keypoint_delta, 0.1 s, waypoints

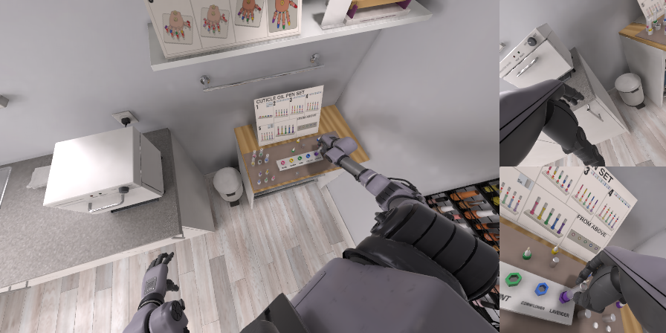R 421 861 493, 0 100 0, -7 0 100, 5, tips 14 32 124, 21 59 126, 5 45 62, -12 43 56, -28 40 51. L -290 731 -113, 0 100 0, 41 0 -91, 96, tips 15 12 123, 26 -105 124, 5 -106 125, -16 -106 122, -40 -102 103. Base. Camera 960, 0 92 40, 100 0 0

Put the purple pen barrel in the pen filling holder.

R499501500501500495501500504t500498500i500502500m500500500r500500500l500500500 L500499500500500500499501500t500500500 B500500500
